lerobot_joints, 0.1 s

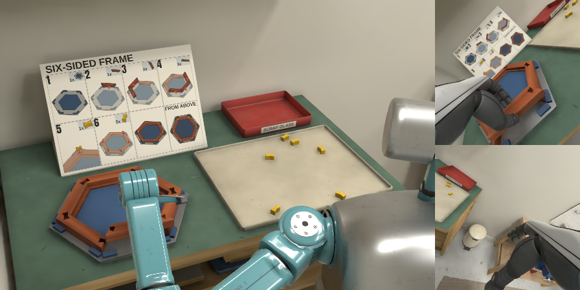R joints 166 68 -80 110 109 -115 47, 371 -333 300, 0 0 -100, 100 0 0, 96, tips 15 -12 123, 21 106 124, 4 106 125. L joints 125 136 -72 123 93 -82 3, 268 574 70, 6 2 -100, -95 -30 -7, 23, tips 15 -27 124, 21 -65 125, 5 -65 126. Torso joints 143. Base. Camera -648 448 891, 83 -4 -56, -3 -100 3
{"right_j1.pos": 166.0, "right_j2.pos": 68.3, "right_j3.pos": -80.2, "right_j4.pos": 109.9, "right_j5.pos": 109.5, "right_j6.pos": -115.1, "right_j7.pos": 46.7, "right_grip.pos": 100, "right_thumb_x.pos": 15.0, "right_thumb_y.pos": -12.0, "right_thumb_z.pos": 123.1, "right_index_x.pos": 21.2, "right_index_y.pos": 105.6, "right_index_z.pos": 124.3, "right_middle_x.pos": 4.0, "right_middle_y.pos": 106.3, "right_middle_z.pos": 125.3, "left_j1.pos": 125.2, "left_j2.pos": 136.2, "left_j3.pos": -72.0, "left_j4.pos": 122.6, "left_j5.pos": 93.3, "left_j6.pos": -82.1, "left_j7.pos": 3.0, "left_grip.pos": 24, "left_thumb_x.pos": 15.5, "left_thumb_y.pos": -26.5, "left_thumb_z.pos": 124.2, "left_index_x.pos": 20.7, "left_index_y.pos": -64.6, "left_index_z.pos": 125.2, "left_middle_x.pos": 4.7, "left_middle_y.pos": -64.8, "left_middle_z.pos": 125.7, "t1.pos": 143.1, "forward.pos": 0.0, "left.pos": 0.0, "turn_left.pos": 0.0}

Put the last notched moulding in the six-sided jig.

{"right_j1.pos": 166.0, "right_j2.pos": 68.3, "right_j3.pos": -80.2, "right_j4.pos": 109.9, "right_j5.pos": 109.4, "right_j6.pos": -115.1, "right_j7.pos": 46.7, "right_grip.pos": 100, "right_thumb_x.pos": 15.0, "right_thumb_y.pos": -12.0, "right_thumb_z.pos": 123.1, "right_index_x.pos": 21.2, "right_index_y.pos": 105.6, "right_index_z.pos": 124.3, "right_middle_x.pos": 4.0, "right_middle_y.pos": 106.3, "right_middle_z.pos": 125.3, "left_j1.pos": 125.0, "left_j2.pos": 137.8, "left_j3.pos": -72.5, "left_j4.pos": 122.5, "left_j5.pos": 91.8, "left_j6.pos": -81.4, "left_j7.pos": 3.8, "left_grip.pos": 9, "left_thumb_x.pos": 17.5, "left_thumb_y.pos": -52.2, "left_thumb_z.pos": 115.6, "left_index_x.pos": 20.1, "left_index_y.pos": -48.7, "left_index_z.pos": 120.1, "left_middle_x.pos": 4.9, "left_middle_y.pos": -54.9, "left_middle_z.pos": 122.2, "t1.pos": 143.1, "forward.pos": -0.2, "left.pos": 0.1, "turn_left.pos": 0.0}
